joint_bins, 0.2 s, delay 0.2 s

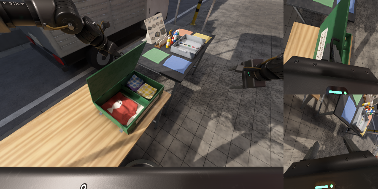R joints 124 75 -114 127 -70 -17 46, 508 -451 1180, 60 -3 -80, 80 7 60, 79. L joints 116 29 -117 94 -42 3 -57, 675 137 1204, 48 -37 -79, -61 -79 0, 8. Torso joints 852. Base. Head 0 52. Camera 124 0 1541, 62 0 -79, 0 -100 0

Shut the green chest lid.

128 128 128 128 128 128 128 183 124 122 130 138 127 115 139 0 128 128 128 128 128 128
